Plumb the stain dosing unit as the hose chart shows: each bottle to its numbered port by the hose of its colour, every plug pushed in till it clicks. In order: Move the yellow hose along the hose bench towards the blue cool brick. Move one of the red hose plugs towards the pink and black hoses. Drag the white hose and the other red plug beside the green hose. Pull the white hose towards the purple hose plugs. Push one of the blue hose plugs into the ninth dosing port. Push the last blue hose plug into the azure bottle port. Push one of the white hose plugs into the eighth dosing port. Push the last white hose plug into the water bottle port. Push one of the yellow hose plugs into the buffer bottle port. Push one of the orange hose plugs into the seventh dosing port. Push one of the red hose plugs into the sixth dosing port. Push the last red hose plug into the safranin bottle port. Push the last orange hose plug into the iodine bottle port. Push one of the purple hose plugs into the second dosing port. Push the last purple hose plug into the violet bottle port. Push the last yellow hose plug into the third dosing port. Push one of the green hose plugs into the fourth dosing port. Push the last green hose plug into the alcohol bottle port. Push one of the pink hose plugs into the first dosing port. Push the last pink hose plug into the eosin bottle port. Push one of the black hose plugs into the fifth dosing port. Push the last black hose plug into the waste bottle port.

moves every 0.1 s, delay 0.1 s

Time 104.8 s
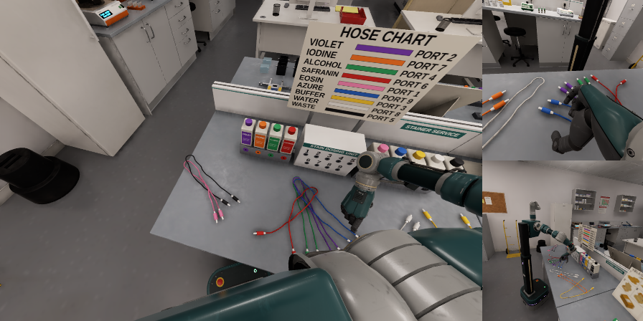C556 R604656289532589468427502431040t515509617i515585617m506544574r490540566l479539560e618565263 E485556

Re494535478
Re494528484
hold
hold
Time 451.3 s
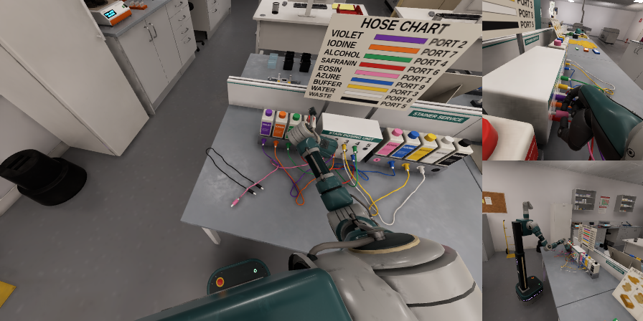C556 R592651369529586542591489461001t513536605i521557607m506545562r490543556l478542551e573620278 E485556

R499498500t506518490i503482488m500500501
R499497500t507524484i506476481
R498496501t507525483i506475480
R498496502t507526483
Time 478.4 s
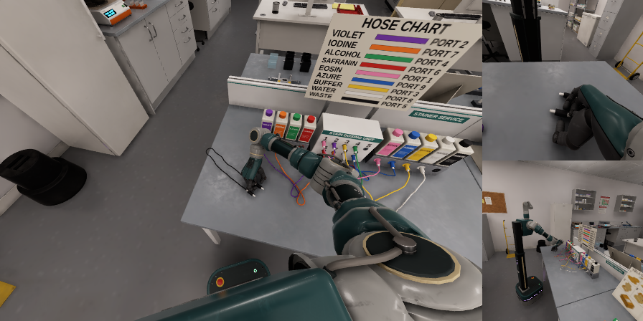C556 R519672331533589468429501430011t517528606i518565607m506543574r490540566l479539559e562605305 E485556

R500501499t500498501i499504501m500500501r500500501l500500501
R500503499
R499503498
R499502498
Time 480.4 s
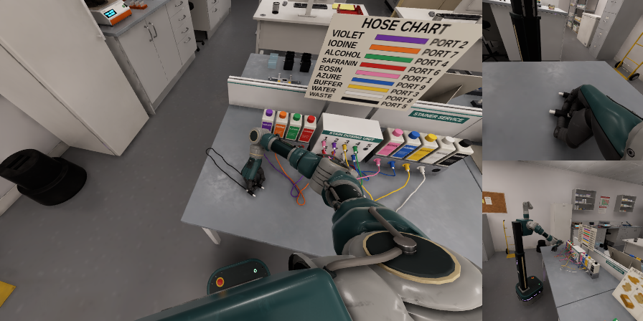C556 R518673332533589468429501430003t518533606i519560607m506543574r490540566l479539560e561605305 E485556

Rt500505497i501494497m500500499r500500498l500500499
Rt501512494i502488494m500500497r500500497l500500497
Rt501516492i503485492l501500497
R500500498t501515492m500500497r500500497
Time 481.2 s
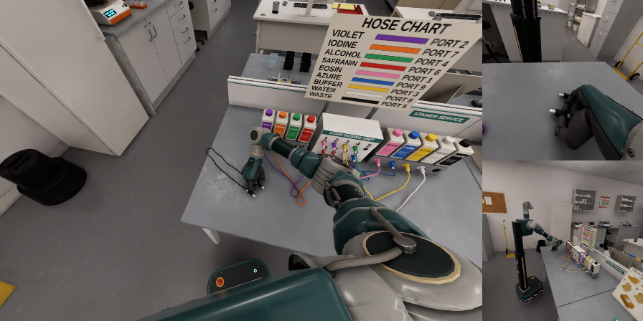C556 R519671331533589468429501430001t518535606i519557607m506543568r490540561l479540555e562605305 E485556

R499472499m500500497r500500497l500501498
R499472499m500500497l500501498
R499481499r500501498l500501498
R500492499m500501498l500501498
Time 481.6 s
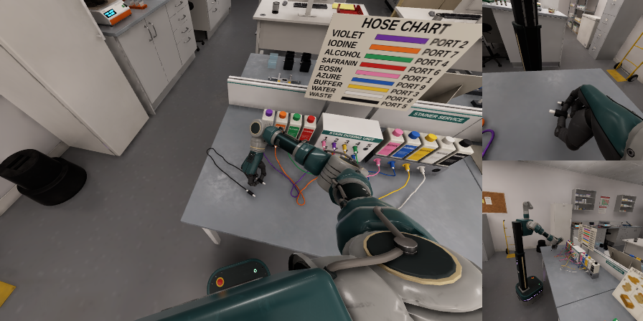C556 R519660332533589469429502430001t518534606i518557607m506543565r491540558l479541553e566602305 E485556

hold
Rm500501499r499501499
hold
hold
Rr500502499
hold
R499500499
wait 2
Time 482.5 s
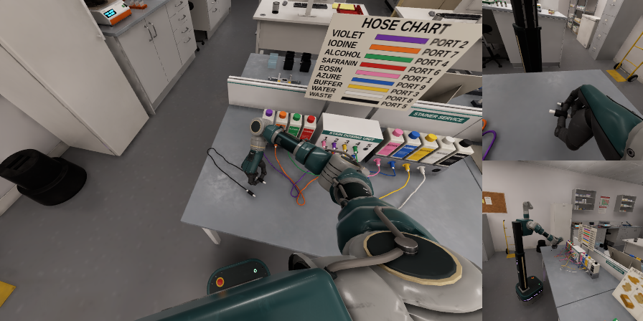C556 R519660331533589468429501430002t518534606i518557607m506545563r490543556l478542551e567602305 E485556

hold
R500498499501511501500e512497496
R501496500502522501500
R503495501502529501500t501508496
R503495500502531502500t501507497
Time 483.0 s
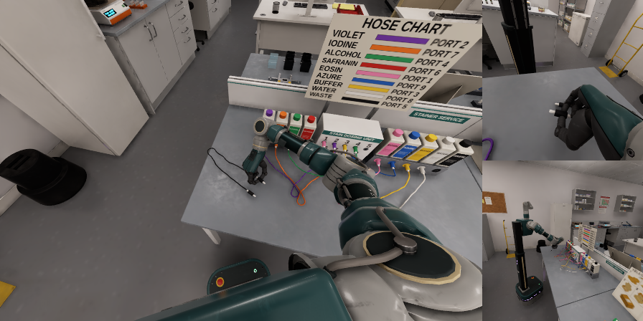C556 R519659332528590465419502441002t518534606i518557607m506545563r490543556l478542551e571601303 E485556

R502495500502532502500t501508496
R502494500503531501500t501509495i502491495
R502494501503531501500t501511494i502489494
R502494501502531500500t501510495i502490494
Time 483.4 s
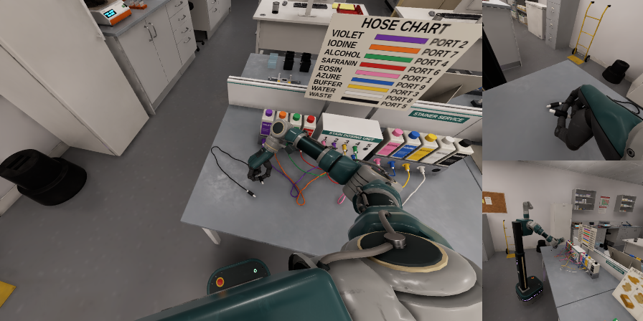C556 R519657332510591460402501480002t518534606i518557607m506545563r490543556l478542551e583601294 E485556

R502495500502532500500t501507497i502493496m500501499
R502495499503531500500t501506497
R503495499503531500500t501507497
R502494500502531500500t501506497e527483478
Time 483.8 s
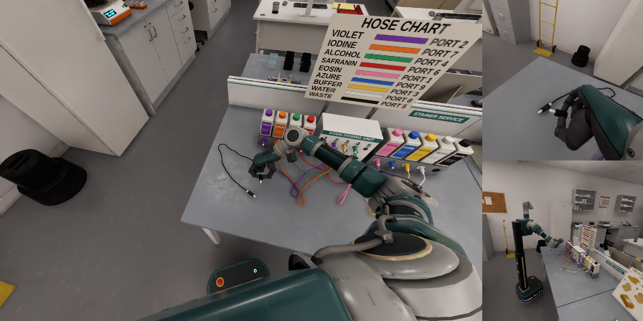C556 R519655333492592462403502524002t518534606i519558607m506545562r490543556l478542551e595598284 E485556

R502494500502531499500i500493496
R502495500502531499500
R501495499502532499500
R501495499502532499500
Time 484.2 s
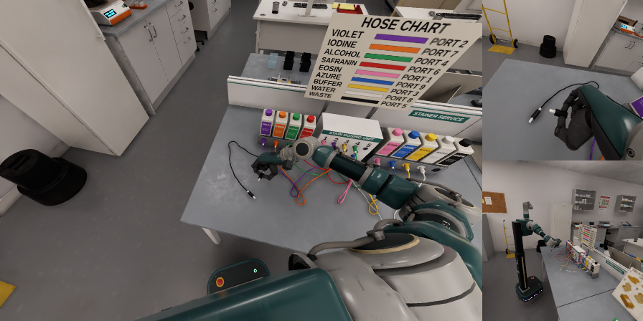C556 R520653334479594472422502563002t518534606i518558607m506546562r490543556l478542551e605591276 E485556

R500494499501531498500t501507497i502492496
R500494499501531498500t501509496i502491495e501511480
R500494499501531498500t501511495i502489494
R501495499501532498500t501512494i502488493
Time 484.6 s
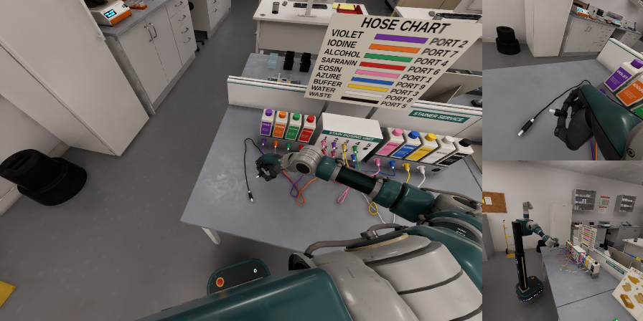C556 R520651335472595484456502590002t518534606i519558607m506546562r490543556l478542551e608590269 E485556

R502495500500532497500t502514493i503487492
R502495501500532497500t502515492i503485491
R501495501500532497500
R501496500499532497500t502517491i503484490
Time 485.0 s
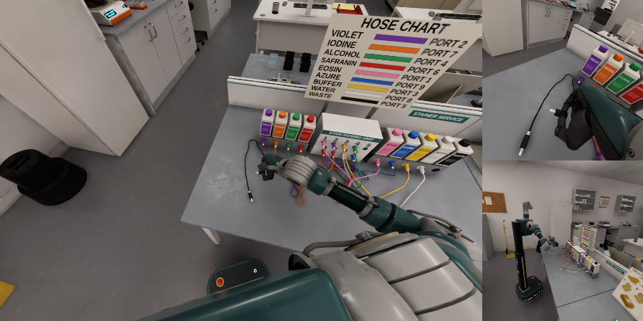C556 R521649336470596498499501600002t518534606i519557607m506546562r490543556l478542551e602603261 E485556

R501495500499532497500
R500495500499531497500
R500496500498531497500e460528506
R502496500497532497500e461524509
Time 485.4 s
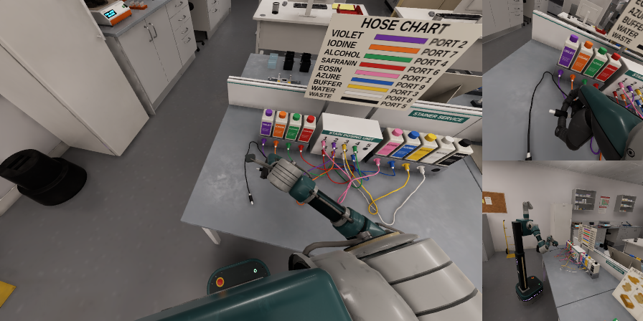C556 R522647336475596510542501591001t517535606i520557607m506546562r490543556l478542551e588618258 E485556

R510496500497532498500
R519495499497531500500
R534495499498530502500
R548495500499529504500
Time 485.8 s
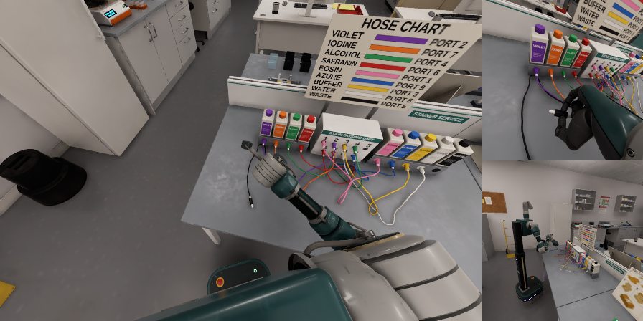C556 R527645337482597517577503564001t517535606i520557607m506546562r490543556l478542551e575626260 E485556

R558496500500525505500t503515493i502486492e513496484
R563496500501521506500t503513494i501487493e521493480
R565496500502518506500t503511495i502489494e522491477
R564497499503517506500t502510495i501490494e518492476
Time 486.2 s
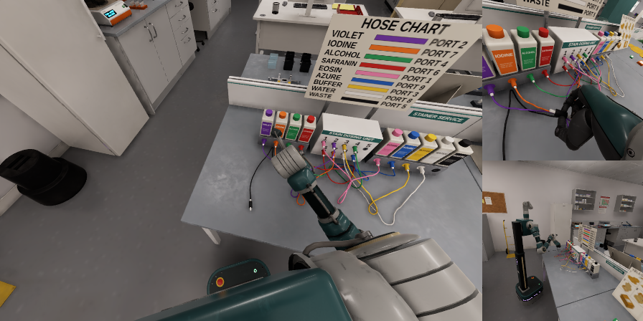C556 R549643338482595524594510533002t518534606i519557607m506546562r490543556l478542551e578625254 E485556

R564496499504516506500t502508497i498491495e515492477
R564496499504516506500i497492495e512494480
R565496500504516505500i501493496e509495485
R565497501505517505500t501509495i502492495e506496489
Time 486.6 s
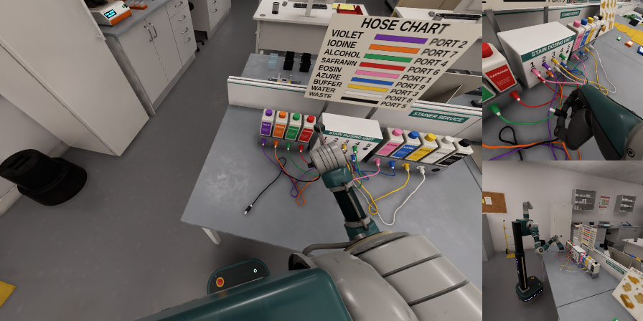C556 R575642338479592533598518512003t519534607i519557608m506546562r490543556l478542551e584622245 E485556

R564498501505517505500e505496493
R564499502505516504500t501511494i502490494e504496498
R564501504505516503500t501513494i502489494e505496504
R563505507505515503500t501514493i502488493e505496509
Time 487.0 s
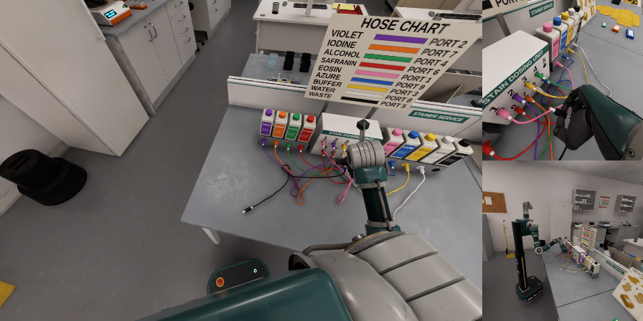C556 R602641339481588543596525491002t520534606i519557607m506546562r490543556l478542551e586620242 E485556

R557511512505513503500t501516492i502486491e505497515
R548517516504510502500t501517490i500484489e505497519
R531520519t501517491i502484490
R515519519501502499500
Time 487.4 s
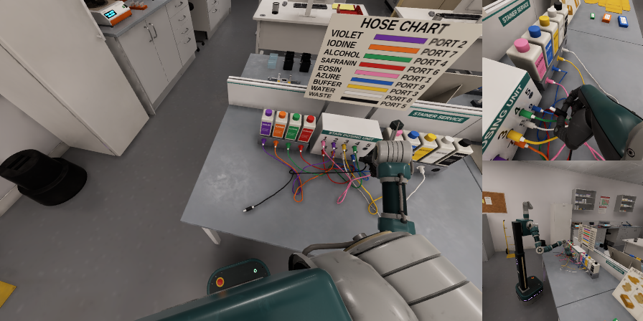C556 R625645344485584552592531475002t520534606i519557607m506546562r490543556l478542551e588619247 E485556

R503512512500501499500i503485490
hold
R499499499t500513493i502488493
Rt500508497i501492496
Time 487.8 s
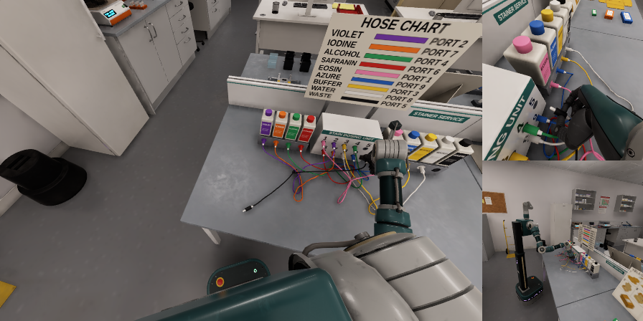C556 R629650349486584552591531473002t520534606i519557607m506546562r490543556l478542551e588618252 E485556

hold
hold
Ri501493496
hold
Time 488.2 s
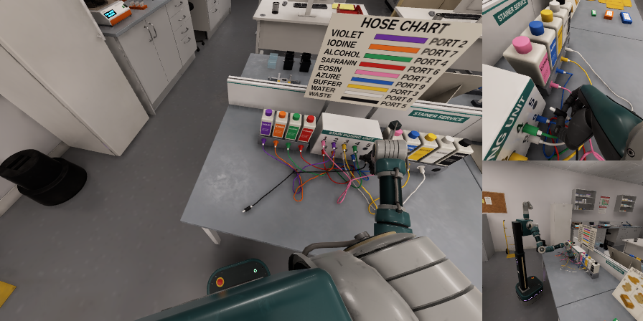C556 R629650350487584552591531473003t519534607i518557608m506546562r490543556l478542551e588619252 E485556

hold
hold
hold
hold
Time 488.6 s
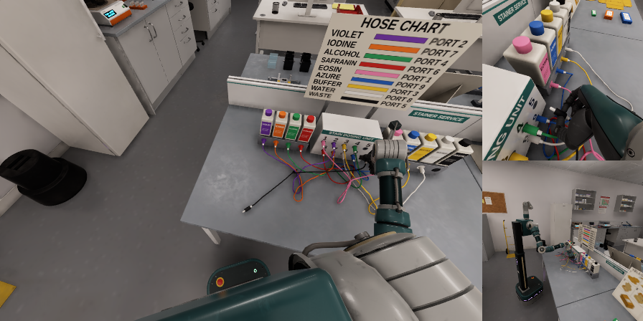C556 R629650350487584552591531473003t519534607i519557608m506546562r490543556l478542551e588619252 E485556

hold
hold
hold
R500499502501497499500
R502500505502495499500
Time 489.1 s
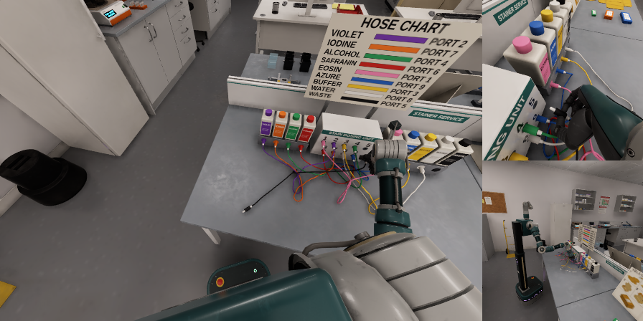C556 R629650350487584552591531474003t519534607i519557608m506546562r490543556l478542551e588619252 E485556

R503500507502494499500
R502500507502494499500
R502499508503494499500
R502500508503494499500
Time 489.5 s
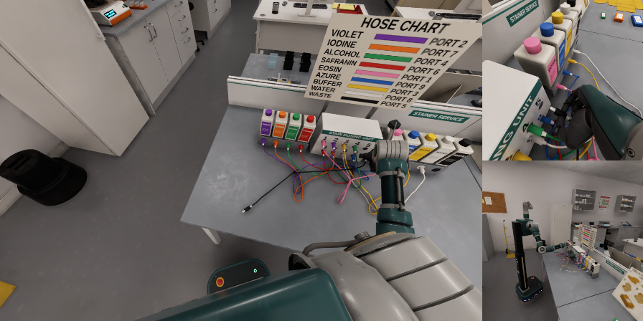C556 R630651353483583553594530482003t519534607i519557608m506546562r490543556l478542551e588618252 E485556

R502500508502496500500
R501499507501498500500
R501499506t499509495
R501499506
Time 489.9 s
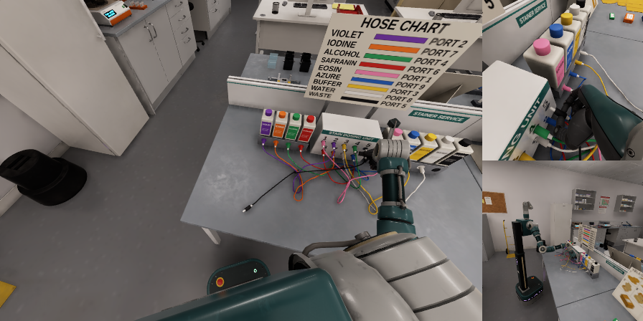C556 R631651356481582555594531487003t519534607i519557608m506546562r490543556l478542551e589617254 E485556

R501499505
R501499504
R500499502i502491495
hold
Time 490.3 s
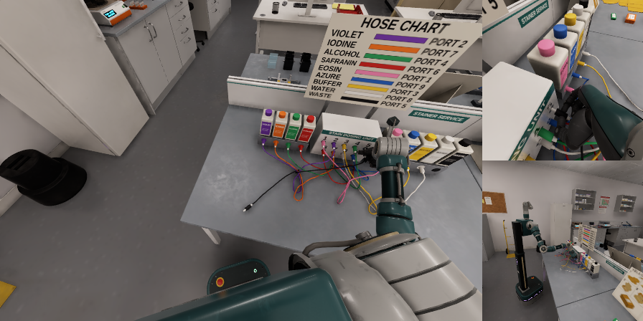C556 R632651359481582554594531487002t518534606i519557608m506546562r490543556l478542551e589616256 E485556

Rt501510495i502490494
Rt502512494i502488493
Rt502514493i502487491
Rt502515492i503485490
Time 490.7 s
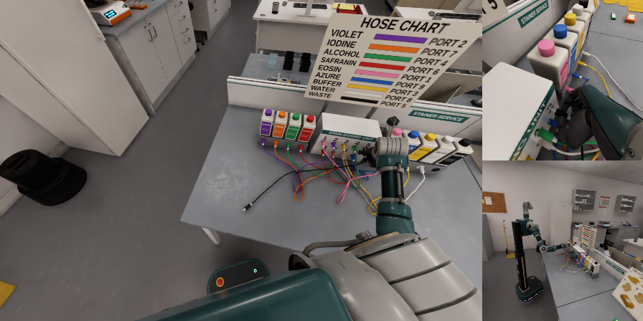C556 R632651359481582555594530487002t518534606i518557608m506546562r490543556l478542551e589616257 E485556

Rt502517491i504484489
hold
R499498500t502519489i504482487m500499501
R500495500500501500500t504525483i506477481
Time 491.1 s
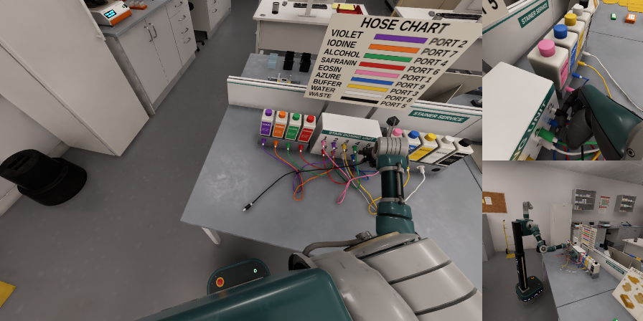C556 R632651359481582555594530487001t518535606i518557608m506546562r490543556l478542551e589616257 E485556

R500493501500503500500t504526482i506476480
R500492502500505500500i506475479
R499493503501507499500t504526482
R499494506501510499500
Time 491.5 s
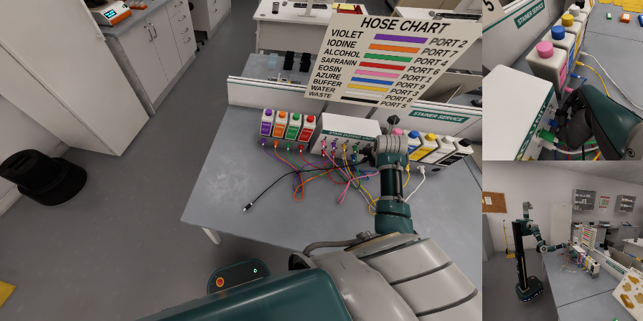C556 R632650359483582554593531482000t517536606i518557608m506545563r490543556l478542551e589616258 E485556

R500495509501512499500
R500494510501512500500e496497518
R500495510501510500500e497497516
R501495510501508499500e498497514
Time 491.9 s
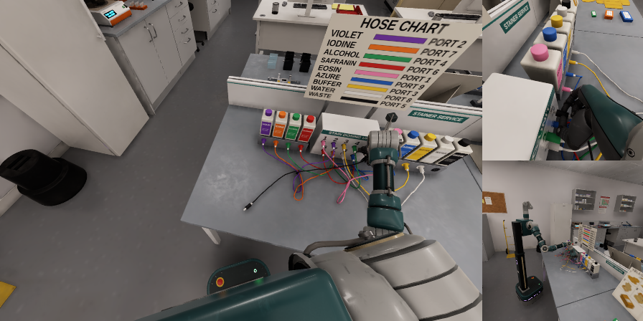C556 R632650361492582556590531468000t515536606i518558608m506545563r490543556l478542551e587618263 E485556

R501495510501505499500
R502496510501503499500
R502497509
R503497509
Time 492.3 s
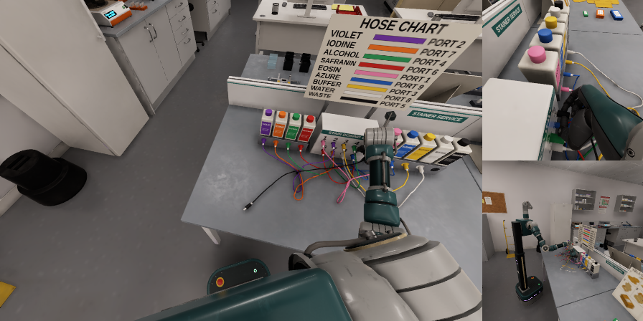C556 R633650362497582557587530461000t513536605i518558608m506545563r490543556l478542551e586617266 E485556

R504496508
R504496507
R504495506
R502496504504498499500
